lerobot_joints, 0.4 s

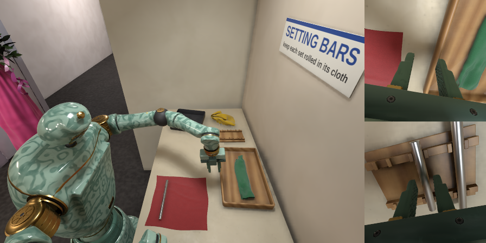R joints 112 63 -102 117 124 -102 86, 461 -291 42, -1 1 -100, 2 100 1, 26. L joints 108 13 -91 56 -124 105 97, 669 109 88, 13 -1 -99, 99 -5 13, 35. Torso joints 227. Base. Camera 582 -481 786, -8 82 -57, 100 5 -5
{"right_j1.pos": 112.2, "right_j2.pos": 62.7, "right_j3.pos": -102.0, "right_j4.pos": 116.9, "right_j5.pos": 124.1, "right_j6.pos": -101.9, "right_j7.pos": 86.3, "right_grip.pos": 24, "left_j1.pos": 107.8, "left_j2.pos": 13.2, "left_j3.pos": -91.3, "left_j4.pos": 55.9, "left_j5.pos": -123.9, "left_j6.pos": 104.9, "left_j7.pos": 97.0, "left_grip.pos": 32, "t1.pos": 227.4, "forward.pos": 0.0, "left.pos": 0.0, "turn_left.pos": 0.0}

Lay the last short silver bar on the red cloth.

{"right_j1.pos": 110.9, "right_j2.pos": 62.7, "right_j3.pos": -102.1, "right_j4.pos": 117.0, "right_j5.pos": 122.3, "right_j6.pos": -100.7, "right_j7.pos": 85.8, "right_grip.pos": 23, "left_j1.pos": 107.8, "left_j2.pos": 13.1, "left_j3.pos": -91.3, "left_j4.pos": 55.8, "left_j5.pos": -123.9, "left_j6.pos": 104.9, "left_j7.pos": 96.9, "left_grip.pos": 32, "t1.pos": 227.4, "forward.pos": 0.0, "left.pos": 0.0, "turn_left.pos": 0.0}
